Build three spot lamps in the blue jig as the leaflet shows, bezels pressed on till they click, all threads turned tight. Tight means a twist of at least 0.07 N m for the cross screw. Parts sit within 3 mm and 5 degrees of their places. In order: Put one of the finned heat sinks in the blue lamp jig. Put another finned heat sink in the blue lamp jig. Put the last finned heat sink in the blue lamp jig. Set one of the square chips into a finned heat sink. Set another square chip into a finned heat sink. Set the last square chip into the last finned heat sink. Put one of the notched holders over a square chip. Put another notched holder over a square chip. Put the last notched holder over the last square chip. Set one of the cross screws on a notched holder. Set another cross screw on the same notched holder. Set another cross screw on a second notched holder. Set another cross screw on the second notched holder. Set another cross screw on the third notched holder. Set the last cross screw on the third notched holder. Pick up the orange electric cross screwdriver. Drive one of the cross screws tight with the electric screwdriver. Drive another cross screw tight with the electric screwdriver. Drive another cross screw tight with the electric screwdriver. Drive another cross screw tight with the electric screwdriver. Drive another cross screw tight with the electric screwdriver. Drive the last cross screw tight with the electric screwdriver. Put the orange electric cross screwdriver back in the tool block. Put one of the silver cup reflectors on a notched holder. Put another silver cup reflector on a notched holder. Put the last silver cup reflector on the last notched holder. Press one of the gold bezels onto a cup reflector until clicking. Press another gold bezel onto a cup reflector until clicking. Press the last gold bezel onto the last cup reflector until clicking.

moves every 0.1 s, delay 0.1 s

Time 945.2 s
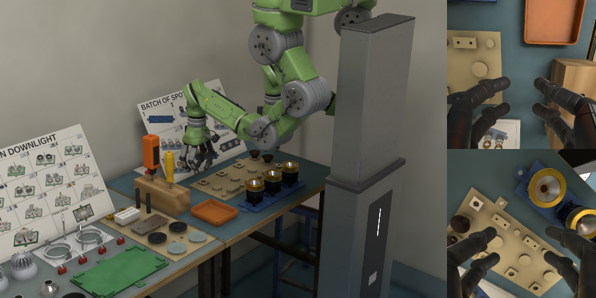C523 R541712765499600498494498400058t519463646i518537646m482537647r482463646e613673744 L479719728500600500433500426028t518522647i518478646m482478646r482522647e533666675

R499495546502505499500
R500497530501503500500
R500498516501502500500
R501499506
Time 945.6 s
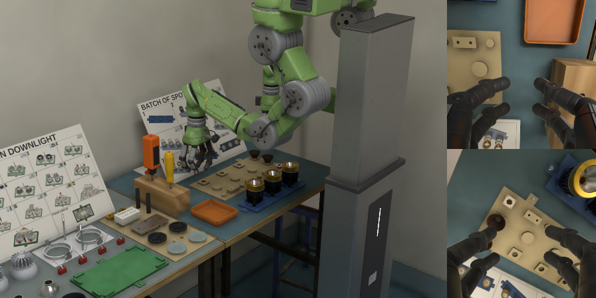C523 R541710782499600499487499401058t519463646i518537646m482537647r482463646e605671745 L478719728500600500433500426028t518522647i518478646m482478646r482522647e533666675

hold
hold
R500500500501500500500
R500500500
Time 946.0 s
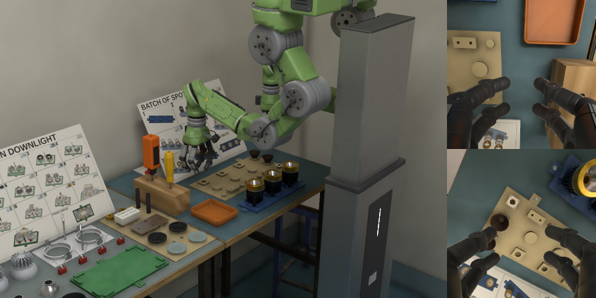C523 R541710783500600500487500401058t519463646i518537646m482537647r482463646e604671745 L479719728500600500433500426028t518522647i518478646m482478646r482522647e533666675

hold
hold
hold
hold
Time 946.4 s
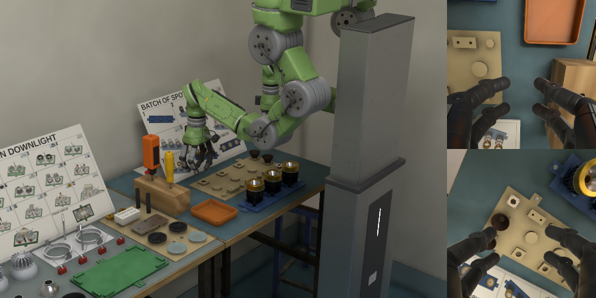C523 R541710783500600500487500401058t519463646i518537646m482537647r482463646e604671745 L478719728500600500433500426028t518522647i518478646m482478646r482522647e533666675

hold
hold
hold
hold
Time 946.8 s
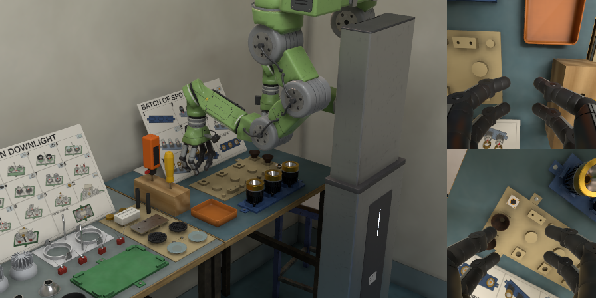C523 R541710783500600500487500401058t519463646i518537646m482537647r482463646e604671745 L479719728500600500433500426028t518522647i518478646m482478646r482522647e533666675

done
